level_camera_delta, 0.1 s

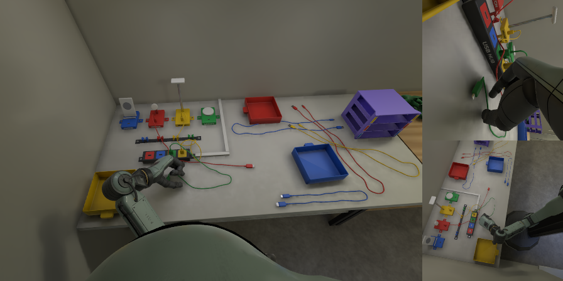R -123 702 369, 62 79 -1, 9 -5 99, 15, tips 19 31 148, 21 79 150, 8 52 89, -14 49 80. Base. Head -17 51. Camera 720, 0 78 62, 100 0 0

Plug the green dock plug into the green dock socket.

R500500500500500500501t502500501i500500500m500500500r500500500 E501500
